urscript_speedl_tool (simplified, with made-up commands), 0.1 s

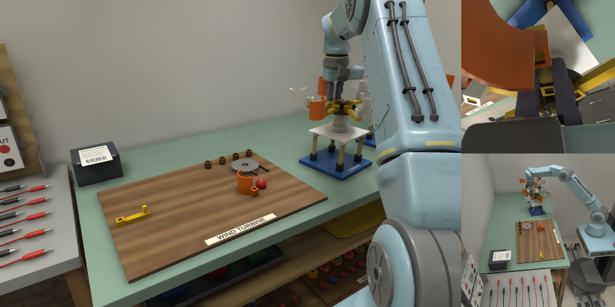R 286 227 857, 1 100 1, 99 -1 13, 13. Base. Camera 417, -1 42 91, 100 3 0

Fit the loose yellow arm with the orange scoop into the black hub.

speedl(in_tool([0.000, 0.000, 0.000, 0.00, 0.00, 0.00]), a=5)
rq_move(230)
set_base([0.000, 0.000, 0.00])
